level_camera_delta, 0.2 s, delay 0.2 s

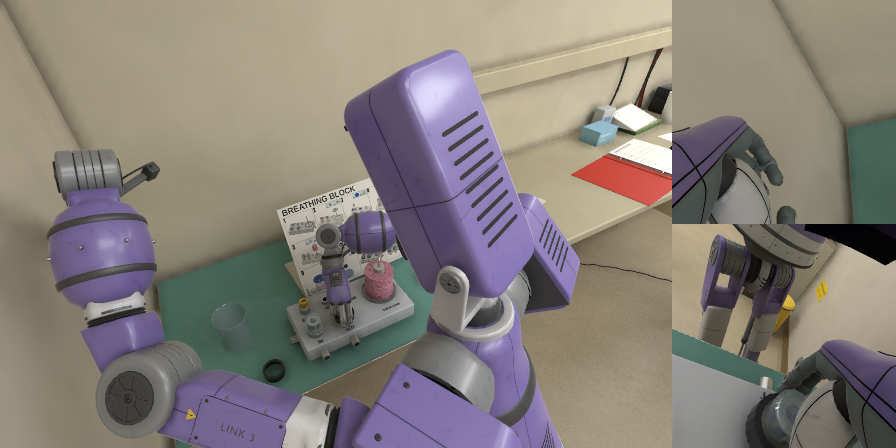R -34 830 677, -2 100 1, 15 1 -99, 65, tips 15 6 125, 24 86 126, 6 87 125, -10 40 66. L -427 425 510, 0 100 0, 82 0 -57, 12, tips 17 -28 106, 17 -66 108, 6 -43 74, -10 -41 66. Base. Camera 910, -4 61 79, 100 7 0

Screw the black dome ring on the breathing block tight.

R500500500501457498491t500505500i500495500m500495500r500500500 L500500500500500500500t500501500i500501500m500500500r500500499 B500500500
